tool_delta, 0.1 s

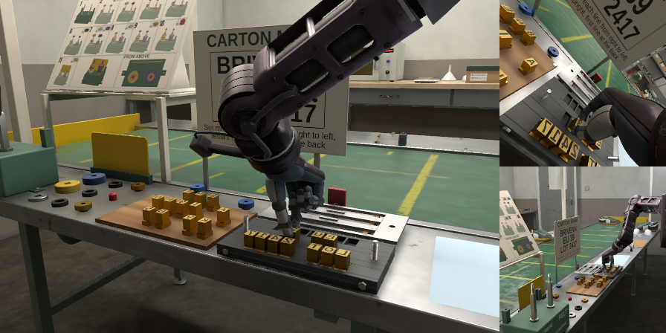R 54 212 506, 10 99 -5, 50 -1 86, 5, tips 13 27 105, 13 52 106, 6 38 55, -8 34 49, -18 34 45. Base. Camera 242, 0 24 97, 100 1 0

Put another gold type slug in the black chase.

R500500498500500500503t500497500i500503500m500500500r500500500l500500500
